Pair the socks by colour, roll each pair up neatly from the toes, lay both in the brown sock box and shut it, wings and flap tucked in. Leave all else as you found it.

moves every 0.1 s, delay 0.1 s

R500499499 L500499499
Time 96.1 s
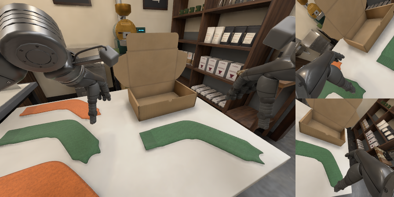C531 R564544308500600500502500600096t515488623i521606624m504606625r487607622l472604602e624532247 L465552321500600500498500400096t515512623i521394624m504394625r487393622l472396602e396535269 E501511

R500495498 L500495498
R500487497501500500500e498498504 L499487497501500500500e504501503
R499478496e496492504 L499478496e507498503
R499472496501500500500e494486504 L500472496e509493502
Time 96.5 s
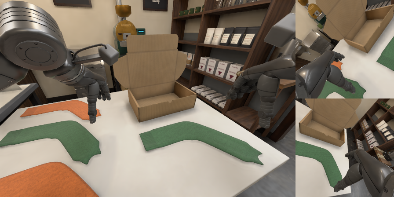C529 R564544311500600501502499600096t515488623i521606624m504606625r487607622l472604602e623536251 L465552324500600501498501400096t515512623i521394624m504394625r487393622l472396602e397540273 E501511

R499472497e494484503 L500472497501500500500e510490501
R500476499e495483501 L500476499e508489499
R499481500e497483498 L499481500e506488497
R499481500e497483497 L499482500e505487496
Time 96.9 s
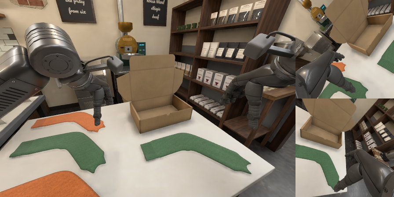C526 R565546318500600501502499600096t515488623i521606624m504606625r487607622l472604602e622540259 L465554331500600501498501400096t515512623i521394624m504394625r487393622l472396602e401546280 E501511

R499480499e497482497 L500480500e506486496
R500480499e497482496 L500480499e507486496
R500479500e496481496 L500479500e507486496
R500479501e496480497 L499479501e508486496
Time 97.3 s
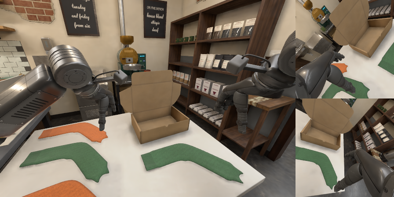C522 R565551327500600501502499600096t515488623i521606624m504606625r487607622l472604602e620547266 L465560341500600501498501400096t515512623i521394624m504394625r487393622l472396602e403554288 E501511

R499480501e496480497 L499481501499500500500e509487497
R499484501e497483497 L499485501e508491497
R500491501499500500500e497490499 L500492501499500500500e508498499
R500498501 L500498501e507505501
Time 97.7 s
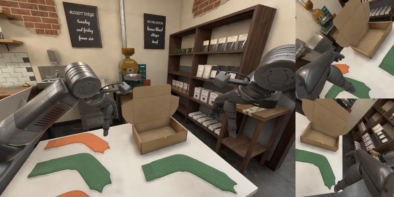C519 R565556334500600500502500600096t515488623i521606624m504606625r487607622l472604602e619550271 L465565348500600500498500400096t515512623i521394624m504394625r487393622l472396602e407561293 E501511

hold
R499499500
hold
hold
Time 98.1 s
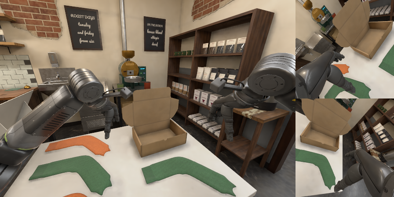C519 R565558335500600499502501600096t515488623i521606624m504606625r487607622l472604602e619551271 L465566348500600500498500400096t515512623i521394624m504394625r487393622l472396602e407563294 E501511

E500501
E499515
E498542
E497575
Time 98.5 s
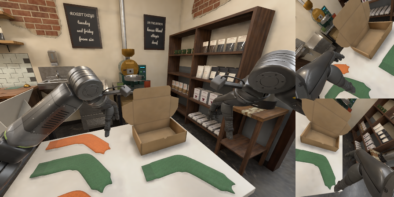C522 R565556335500600500502500600096t515488623i521606624m504606625r487607622l472604602e619549272 L465564348500600500498500400096t515512623i521394624m504394625r487393622l472396602e407561294 E501514

E496600
E496606
E496589
E498557
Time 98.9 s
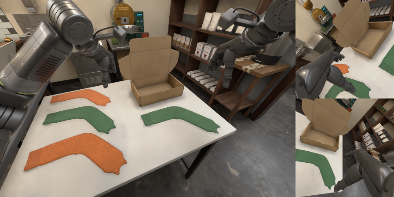C545 R563547339500600500500500600096t515488623i521606624m504606625r487607622l472604602e618540277 L463555350500600500500500400096t515512623i521394624m504394625r487393622l472396602e406552294 E500537

hold
hold
hold
hold
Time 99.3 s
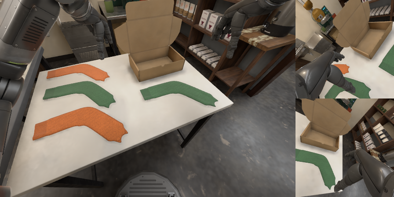C551 R562544340500600500500500600096t515488623i521606624m504606625r487607622l472604602e618537278 L462553351500600500500500400096t515512623i521394624m504394625r487393622l472396602e406549295 E500543

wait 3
R498499499500500501500
R495500499500500502500
R489501499499499505500
R483503499499499508500e499500501
R478504499498499511500
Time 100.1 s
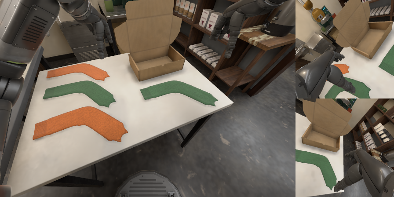C551 R559545340495600499499501600096t515488623i521606624m504606625r487607622l472604602e618538279 L462552351500600500500500400096t515512623i521394624m504394625r487393622l472396602e406549295 E500543

R474504498497499514500e500500500
R469504496496498517500e499500501
R465503495494499520500e500502501
R460503493492500523500e499503502
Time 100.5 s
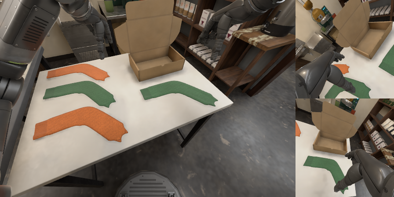C551 R547547340475597494496506600096t515488623i521606624m504606625r487607622l472604602e618538279 L462553351500600500500500400096t515512623i521394624m504394625r487393622l472396602e406550296 E500543

R457500492490501526500e499503502
R455496490487502529500e500503501
R455494489484504532500e500504501
R456488489480506534500e499501501
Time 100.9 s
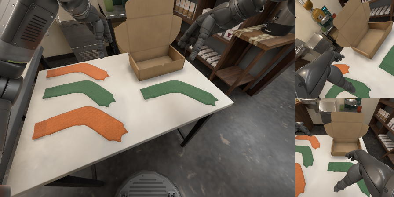C551 R528546335441578480493520598096t515488623i521606624m504606625r487607622l472604602e617538280 L462552351500600500500500400096t515512623i521394624m504394625r487393622l472396602e406549295 E500543

R458484490477507535500e499501501
R461479493473509537500e499504502
R466476497469511538500e499504502
R473473504464513539500e499504502
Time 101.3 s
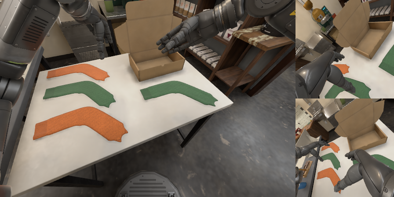C551 R509536332407522470485552584096t515488623i521606624m504606625r487607622l472604602e617540281 L462553351500600500500500400096t515512623i521394624m504394625r487393622l472396602e406550295 E500543

R481471512461514540500e499504502
R489473521458516541500e499504502
R498479530455518540500e498505503
R507485538453519539500e499504502
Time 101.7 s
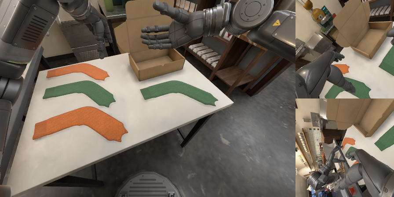C551 R503524339407464492466576555096t515488623i521606624m504606625r487607622l472604602e616541281 L462552351500600500500500400096t515512623i521394624m504394625r487393622l472396602e406549295 E500543

R514493542452520540500e498504503
R520497543452521541500
R522498538453520542500
R522494531455518543500
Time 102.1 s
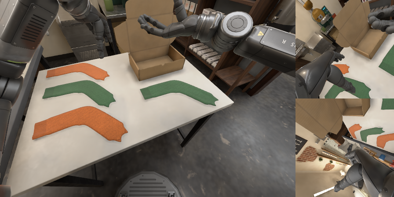C551 R511520359445435551432571517096t515488623i521606624m504606625r487607622l472604602e615541282 L462552351500600500500500400096t515512623i521394624m504394625r487393622l472396602e406549295 E500543

R519493522457516545500e492493506
R515493515459515546500e490489507
R513498509461515546500e489491508
R512505505462515546500e489492508
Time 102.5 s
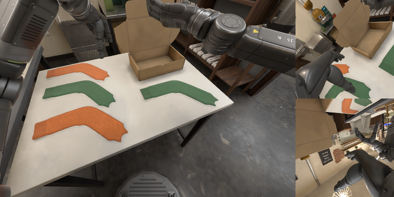C551 R520520370497462592403522506096t515488623i521606624m504606625r487607622l472604602e611538285 L463552351500600500500500400096t515512623i521394624m504394625r487393622l472396602e406549295 E500543

R511512501463516544500e488491508
R510518497465518542500e488491508
R509522492467519540500e486490508
R507525487470520537500e488492507
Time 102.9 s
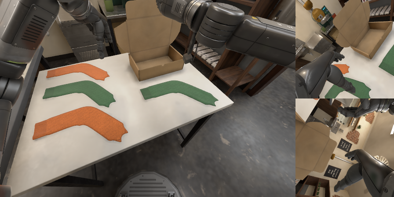C551 R526528370526520594410470531096t515488623i521606624m504606625r487607622l472604602e607534288 L462552351500600500500500400096t515512623i521394624m504394625r487393622l472396602e406549295 E500543

R506525483472522534500e487491507
R504526481473522531500e486494508
R504525482475523528500e486495508
R503526484477523525500e485498509
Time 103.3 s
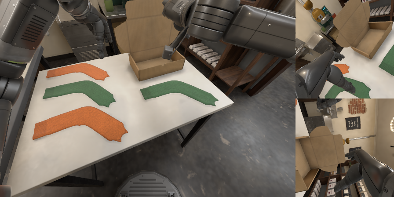C551 R529543362530571563449456574096t515488623i521606624m504606625r487607622l472604602e602531291 L463552351500600500500500400096t515512623i521394624m504394625r487393622l472396602e406549295 E500543

R501525488479523523500e485502510
R499525492480522521500e483504511
R498525495481522519500e485505510
R497523496483520517500e484506510
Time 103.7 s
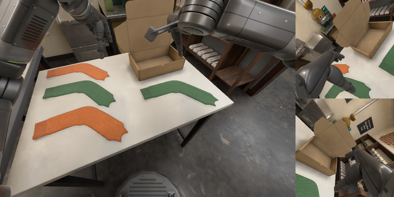C551 R528553358521591535483468593096t515488623i521606624m504606625r487607622l472604602e596533294 L463552351500600500500500400096t515512623i521394624m504394625r487393622l472396602e406549295 E500543

R497521497485518515500e487509509
R496518497487516512500e488509508
R496515497489515510500e489508507
R496511497492512508500e491504505
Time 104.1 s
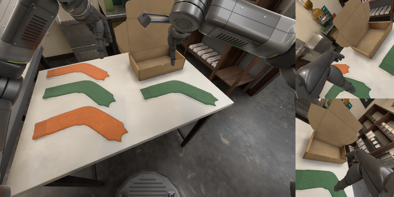C551 R526562355508599511512488599096t515488623i521606624m504606625r487607622l472604602e591536297 L462552351500600500500500400096t515512623i521394624m504394625r487393622l472396602e406549295 E500543

R498509497493509506500
R499505498496506503500
R499502498498503502500
hold
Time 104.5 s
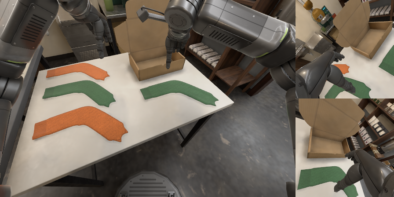C551 R525566354501600502525497597096t515488623i521606624m504606625r487607622l472604602e589537298 L463552351500600500500500400096t515512623i521394624m504394625r487393622l472396602e406549295 E500543

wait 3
R501499499
R501498499
R501498498
hold
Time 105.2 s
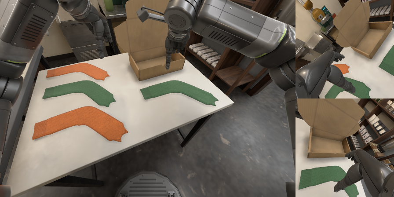C551 R525566354500600502525498597096t515488623i521606624m504606625r487607622l472604602e590537298 L463552351500600500500500400096t515512623i521394624m504394625r487393622l472396602e406549295 E500543

hold
hold
B501501502
B508506513
B518513531
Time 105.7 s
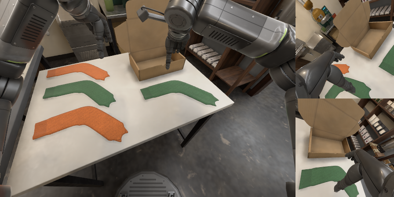C551 R525565354500600502525498597096t515488623i521606624m504606625r487607622l472604602e589537299 L462552351500600500500500400096t515512623i521394624m504394625r487393622l472396602e405549296 E500543

B528521549
R495501504499500499500 B533526560
B535528562
L499499498 B532526557
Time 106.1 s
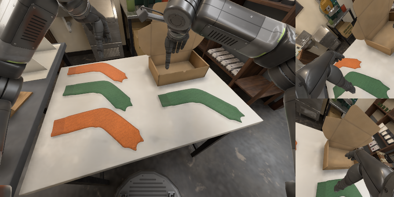C551 R525566354501600501525499597096t515488623i521606624m504606625r487607622l472604602e589537298 L462553351500600499500499400096t515512623i521394624m504394625r487393622l472396602e406549294 E500543

B525520545
B514511526
hold
hold
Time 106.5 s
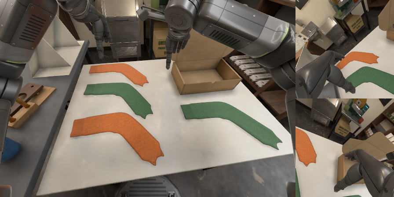C551 R526565353501600502525498597096t515488623i521606624m504606625r487607622l472604602e591536297 L463552350501600500500500400096t515512623i521394624m504394625r487393622l472396602e408549294 E500543

hold
hold
hold
hold
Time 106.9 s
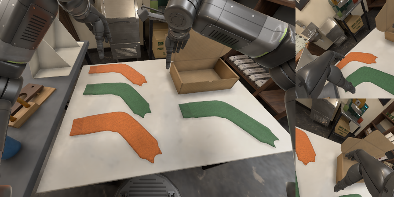C551 R525565354501600502525498597096t515488623i521606624m504606625r487607622l472604602e589537299 L462552351500600500500500400096t515512623i521394624m504394625r487393622l472396602e406549295 E500543

hold
hold
hold
hold
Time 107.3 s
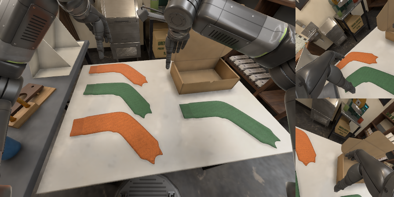C551 R525565354501600502525498597096t515488623i521606624m504606625r487607622l472604602e589537298 L463552351500600500500500400096t515512623i521394624m504394625r487393622l472396602e406549295 E500543

R478505507501506500500t500502501i500498501m500498500r500498500l500499501 L482505514501501500500t500498501i500502501m500502500r500502500l500501501e487497492
R455511515501512500500t500507501i500493501m500492500r500492500l500495503 L464512530501502500500t500493501i500507501m500508500r500508500l500505503e479500487
R442515518501514499500t500511501i500489501m500488500r500488500l500492504 L450516538502502500500t500489501i500511501m500512500r500512500l500508504e479505487
R447515517501513499500t500512500i500487500m500488500r500488500l500492504 L450516538502502499500t500487500i500513500m500512500r500512500l500508504
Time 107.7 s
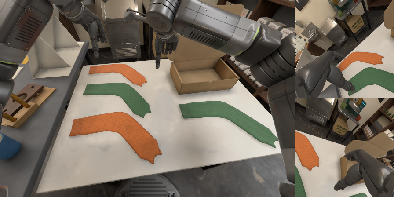C551 R511569359501600502537498593089t515495624i521598626m504599625r488599622l472600605e573536303 L451556361500600501498501400089t515505624i521402626m504401625r488401622l472400605e400549291 E500543

R458515513502511499500t500512500i500489500m500488500r500488500l501492504 L454516536502502500500t500488500i500511500m500512500r500512500l501508504
R469515509502508500500t500512500i500488500m500488500r500488500l501493503 L460516533502502500500t500488500i500511500m500512500r500512500l501507503
R480516506t500514500i500488500m500488500r500488500l501490502 L465518529t500486500i500512500m500512500r500512500l501510502
R487517504501502501500t500513500i500488500m500488500r500488500l500488501 L468520527502501500500t500487500i500512500m500512500r500512500l500512501
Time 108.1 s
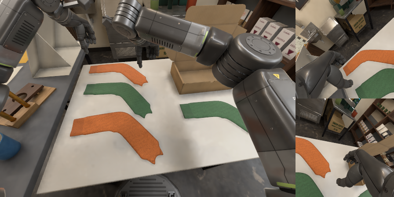C551 R497576364502600503548496588059t515510624i521583625m504584625r488584622l473589609e555539305 L434564375501600502495502400058t515490624i521417625m504416625r488416622l473411609e398553289 E500543

R491517503t500506500i500494500m500493500r500493500 L472522523502501501500t500499500i500501500m500501500r500506500
R492517502t500507500i500496500m500498500r500494500l499492500 L475525520502501501500t500492499i500504499m500502499r500505500l499507500
R492517502t500499500i500498500m500498500r500498500l500499500 L480526516t500501500i500503500m500503500r500502500l499500500
R492518502t500503500i500497500m500496500r500497500l500497500e489507500 L483528513t500497500i500505500r500504500l500504500
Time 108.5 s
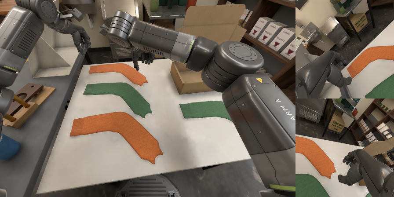C551 R492584365502600504548496587043t515518624i521575625m504577625r488575622l472578609e551544305 L422575384500600504494504400044t515482624i521424625m504423625r488424622l472421609e398557289 E500543

R493518502t500507499i500495499m500496499l500498500 L486529512t500498500i500503500m500504500
R493517502t501520496i500489498m500494499 L487530511t500493500i500503500m500501500
R493517502500500500500t500501500i500499500m500499500 L488529511t501482497i500509499m500504499l500501500
R492518502t500495501i500503501 L487530510t500499500i500501500m500501500
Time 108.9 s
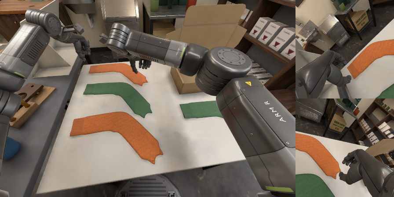C551 R489591366502600504548496587024t516530622i521567624m504571625r488574622l472576609e547547305 L417586389500600504494504400033t515475624i521428625m504425625r488426622l472424609e399562289 E500543

R492518502t499490502 L486530510t500504500i500498500m500501500
R493517501 L487528510
R496509500 L493517506t500504501
hold
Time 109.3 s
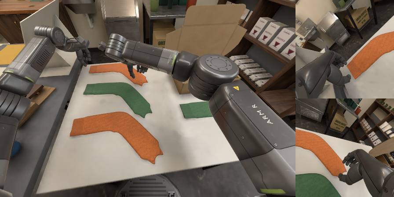C551 R486598367502600504548496587037t515521624i521573626m504573625r488574622l472576609e544550304 L412598393500600504494504400037t515479624i521427625m504426625r488426622l472424609e402565290 E500543

hold
hold
R501499499
hold
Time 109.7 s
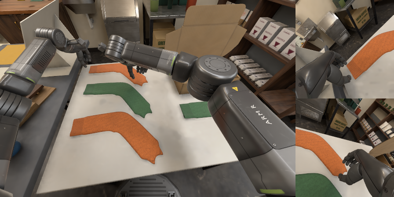C551 R486598367502600504548496587037t515521624i521573626m504573625r488574622l472576609e543551305 L412598393500600504494504400038t515479625i521427625m504426625r488426622l472424609e401565290 E500543

hold
L502497498
L502496498
hold
hold
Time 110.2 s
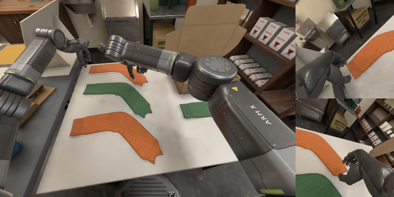C551 R486598367502600504548496587037t515521624i521573626m504573625r488574622l472576609e543551304 L412597393500600504494504400038t515479625i521427625m504426625r488426622l472424609e401565290 E500543

hold
R504514501 L506513501
R507528502500501500500 L510527503
R507532503 L510533504
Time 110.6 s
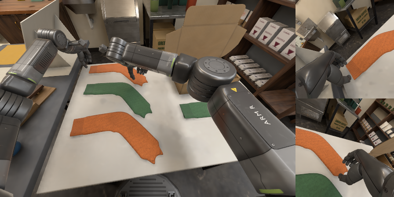C551 R487603368502600504549496587037t515521624i521573626m504573625r488574622l472576609e544554305 L414603394500600504494504400038t515479625i521427625m504426625r488426622l472424609e403568291 E500543

R504524503t500503500i500497500m500498500r500497500l500498500 L505524503t500496500i500502500m500502500r500503500l500502500
R502512500t500506500i500494500m500495500r500495500l500496500e497505499 L502512500t500494500i500504500m500504500r500505500l500505500
R500503497r500495500l500496500e497500499 L501503498m500504500r500505500
Rt500505500i500494500m500495500r500495500l500495500 L501501497t500501500i500504500m500504500r500505500l500505500
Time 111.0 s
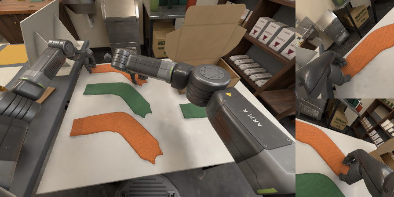C551 R488610369502600504549496587027t515526624i521568626m504568625r488569622l472572609e544557305 L415610395500600504494504400029t515474625i521430625m504430625r488431622l472429609e404571291 E500543

Rt500504500i500494500m500495500r500495500l500495500 L500500498i500504500m500504500r500505500l500505500
R501500498t500504500i500494500m500495500r500495500l500495500 L500500498t500503500i500504500m500504500r500505500l500505500
Rt500505500i500494500m500495500r500495500l500495500 L500500497i500504500m500504500r500505500l500506500
R501500497t500505500i500494500m500495500r500495500l500494500 Li500504500m500504500r500505500l500506500
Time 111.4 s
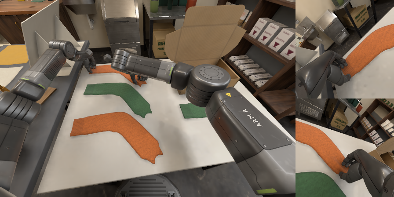C551 R488610369502600504549496587019t515528625i521562626m504563625r488563622l472567609e544557305 L415610394500600505494505400026t515475624i521434625m504434625r488437622l472434609e404571291 E500543

Rt500505500i500493500m500495500r500495500l501494500 L500500497i500504500m500504500r500505500l500506500
R501500497t500505500i500493500m500495500r500495500l501494500 L500499497i500504500m500504500r500505500l500506500
Rt500506499i500493499m500495500r500495500l500494500 Li500504500m500504500r500505500l500506500
R500500497t500506500i500492499m500495500r500495500l500494500 L500499497i500504500m500504500r500505500l501506500
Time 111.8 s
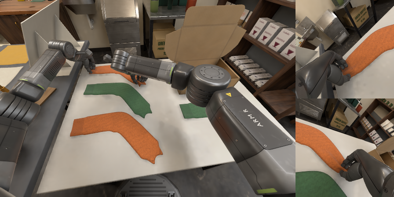C551 R488610368502600504549496587007t515534625i521554626m504557625r488557622l473559610e544557305 L415610394500600504494504400022t515476624i521439625m504439625r488443622l472442609e403571290 E500543

R500500497t500505500i500493499m500495500r500494500l500494500 L500499497i500505500m500504500r500505500l501506500
Rt500505500i500494499m500495500r500494500l500494500 L500499497i500505500m500505500r500505500l500506500
R500500497t500507499m500495500r500494500l500494500 L500499497i500505500m500505500r500506500l500505500
Rt500502499i500497499m500495500r500495500 Li500505500m500505500r500506500
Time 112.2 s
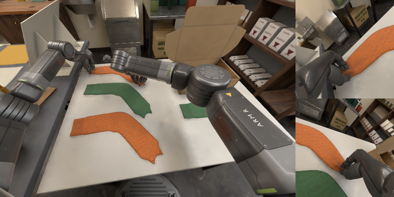C551 R487610367502600504549495587000t515537625i522552626m504552626r488549622l472551610e544557305 L414610393500600504494504400016t515476624i521445626m504445625r488450622l472450610e402571290 E500543

Rt500504499i499497499m500498499 Li500505500m500505500
Rt501516495i498490497m500496498l500499499 Li500505499m500505500
Rt503529488i498484493m500494496 Li500506499m500505500
Rt504536483i498479491m501491495 Lt500495500i500501500m499500500
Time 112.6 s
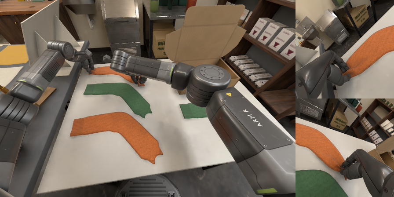C551 R487610367502600504549495587000t514537625i520551626m504551626r488547622l472549609e544557305 L414610393500600504494504400010t515476624i521451625m504451625r488453622l472451610e402571290 E500543

Lt501481496i499506497m500502498
R501491498 L501491499t502470491i499512495m501506497
R500479498 L501478498t503467487i498516493m501508496
R500466498 L500464498
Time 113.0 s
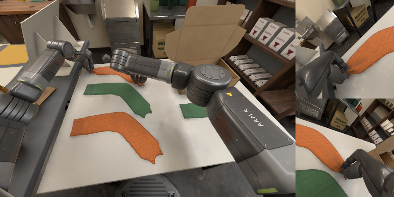C551 R487607367502600504549496587000t514538625i520551626m505551625r488547622l472549609e544555304 L414607392500600504494504400000t516467624i524452625m505452625r488453622l472451610e402570289 E500543

R501458496 L500457496t503469487i495517492m500510496
R501454496t505536482e497474500 L500453496i496518491
R500451496 L500451496t504468486
R500451496 L500451496t504467486e502474505
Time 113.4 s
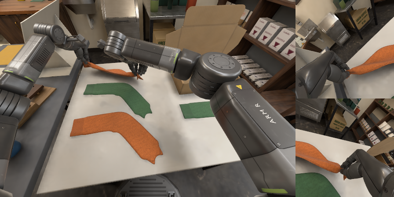C551 R487589366502600504549495587000t515538625i521551626m505551625r488547622l472549609e544546305 L414589392500600505494505400000t515466624i522451625m502453626r488453622l472451610e401562291 E500543

R500451496e495469495 L500450496m503509495
R500451496e493465493 L500450495
R500451495 L501451495
R500464496 L501464497500501500500m501510494
